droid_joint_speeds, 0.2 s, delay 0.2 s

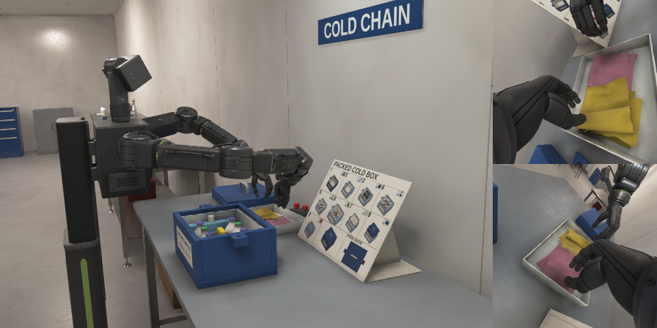R joints 84 38 -92 69 124 -69 -74, 568 -155 111, -1 1 -100, -11 99 1, 17, tips 13 26 103, 17 55 105, 4 57 105, -10 57 102, -24 59 92. L joints 101 30 -119 95 76 -32 35, 572 54 100, 0 0 -100, -76 65 0, 21, tips 13 -23 105, 18 -56 105, 3 -56 106, -11 -57 102, -23 -58 92. Torso joints 716. Base. Camera -74 -1621 563, 33 93 -18, 94 -34 -4

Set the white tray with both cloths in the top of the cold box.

[-0.04, -0.04, -0.03, -0.06, 0.01, 0.04, -0.05, 0.73, 0.000, 0.000, 0.000, 0.000, 0.000, 0.000, 0.000, 0.000, 0.000, 0.000, 0.000, 0.000, 0.000, 0.000, 0.000, -0.27, 0.19, 0.32, -0.12, 0.72, -0.20, -1.47, 0.73, 0.000, 0.000, 0.000, 0.000, 0.000, 0.000, 0.000, 0.000, 0.000, 0.000, 0.000, 0.000, 0.000, 0.000, 0.000, 0.000, 0.000, 0.000, 0.00]
